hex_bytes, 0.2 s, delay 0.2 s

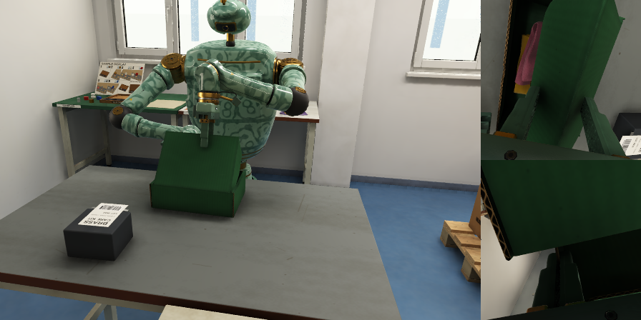R -227 392 1075, -21 7 -98, 98 -1 -21, 2. L -97 326 1047, -4 97 -22, -17 -23 -96, 48. Base. Camera 1296, 1 34 94, 100 -2 0

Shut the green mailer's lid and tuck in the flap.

800800800800800800FFF80080080080080080090D800800800
